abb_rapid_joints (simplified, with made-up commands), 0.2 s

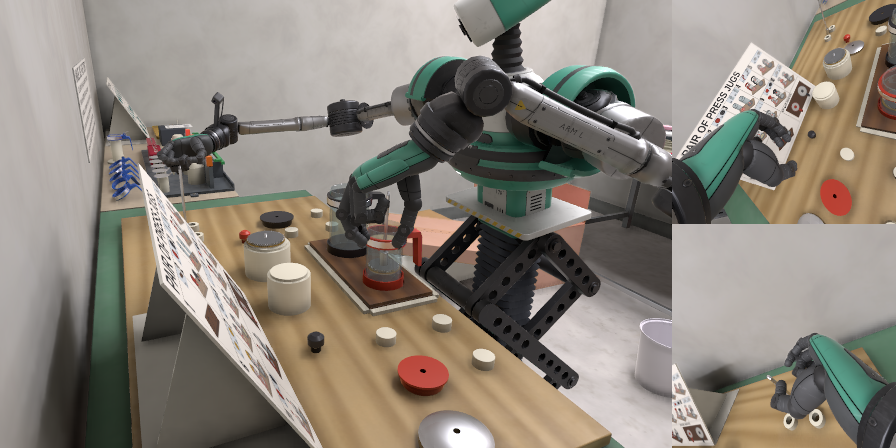R joints 66 56 -53 59 141 -41 3, 687 -336 182, 24 92 -31, 97 -25 0, 13, tips 18 27 107, 17 67 108, 6 43 74, -10 40 66, -21 39 59. L joints 67 73 -39 101 95 -77 -16, 512 321 225, 0 0 -100, -76 65 0, 30, tips 15 -24 124, 24 -69 125, 6 -69 125, -10 -40 66, -21 -39 60. Torso joints 231. Base. Camera 799 831 466, -38 -85 -36, -92 40 1
T_ROB_R: MoveAbsJ [65.5,56.4,-53.2,59.4,140.5,-41.4,3.4], v10, fine, tool0;
T_ROB_R: g_MoveTo 12.9;
T_ROB_R: Set_thumb [17.6,27.2,106.5];
T_ROB_R: Set_index [17.3,66.7,107.6];
T_ROB_R: Set_middle [6.4,43.4,74.0];
T_ROB_R: Set_ring [-9.5,40.0,66.2];
T_ROB_R: Set_little [-21.3,39.1,59.4];
T_ROB_L: MoveAbsJ [67.4,72.6,-38.8,101.1,95.4,-77.1,-15.9], v10, fine, tool0;
T_ROB_L: g_MoveTo 29.8;
T_ROB_L: Set_thumb [15.3,-24.4,123.9];
T_ROB_L: Set_index [23.6,-69.3,125.5];
T_ROB_L: Set_middle [6.3,-69.1,124.9];
T_ROB_L: Set_ring [-9.8,-40.4,65.7];
T_ROB_L: Set_little [-21.5,-39.1,59.8];
Set_torso [231.4];
Set_base [0.0,0.0,0.0];

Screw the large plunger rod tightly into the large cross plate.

T_ROB_R: MoveAbsJ [64.9,56.8,-53.2,60.1,140.4,-40.2,3.7], v20, fine, tool0;
T_ROB_R: g_MoveTo 13.1;
T_ROB_R: Set_thumb [17.2,26.4,106.4];
T_ROB_R: Set_index [17.1,66.6,107.5];
T_ROB_R: Set_middle [6.3,43.5,73.4];
T_ROB_R: Set_little [-21.3,39.1,59.1];
T_ROB_L: g_MoveTo 30.3;
T_ROB_L: Set_thumb [15.5,-24.4,123.9];
T_ROB_L: Set_index [23.6,-69.4,125.4];
T_ROB_L: Set_middle [6.3,-70.0,125.7];
T_ROB_L: Set_ring [-9.8,-39.9,64.9];
T_ROB_L: Set_little [-21.3,-39.1,59.8];
Set_base [0.0,0.1,0.0];
